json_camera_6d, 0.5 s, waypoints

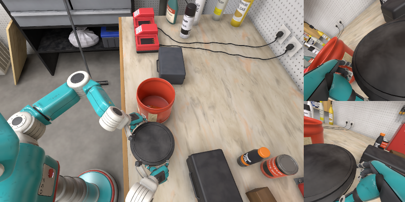R 19 222 594, -18 -8 98, 97 -17 16, 47, tips 9 -7 81, 9 71 81, 4 29 49, -7 26 44, -14 26 39. L -50 105 661, 7 63 78, -74 56 -38, 47, tips 9 8 80, 10 -70 80, 4 -28 49, -6 -27 43, -14 -26 39. Camera 714, 4 -52 -85
{"right": {"position": [0.019, 0.222, 0.594], "rotation": [-0.155, -0.982, -0.111, 0.972, -0.172, 0.162], "gripper": 0.047, "thumb": [0.009, -0.007, 0.081], "index": [0.009, 0.071, 0.081], "middle": [0.004, 0.029, 0.049], "ring": [-0.007, 0.026, 0.044], "little": [-0.014, 0.026, 0.039]}, "left": {"position": [-0.050, 0.105, 0.661], "rotation": [0.673, 0.546, -0.499, -0.736, 0.557, -0.384], "gripper": 0.047, "thumb": [0.009, 0.008, 0.080], "index": [0.010, -0.070, 0.080], "middle": [0.004, -0.028, 0.049], "ring": [-0.006, -0.027, 0.043], "little": [-0.014, -0.026, 0.039]}}

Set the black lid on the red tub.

{"right": {"position": [0.014, 0.159, 0.535], "rotation": [-0.039, -0.954, -0.299, 0.992, -0.072, 0.103], "gripper": 0.031, "thumb": [0.015, -0.003, 0.082], "index": [0.012, 0.067, 0.083], "middle": [0.004, 0.029, 0.049], "ring": [-0.007, 0.026, 0.044], "little": [-0.014, 0.026, 0.039]}, "left": {"position": [-0.038, 0.038, 0.603], "rotation": [0.580, 0.642, -0.502, -0.814, 0.477, -0.331], "gripper": 0.047, "thumb": [0.016, 0.009, 0.079], "index": [0.012, -0.068, 0.081], "middle": [0.004, -0.029, 0.048], "ring": [-0.006, -0.027, 0.043], "little": [-0.014, -0.026, 0.038]}}
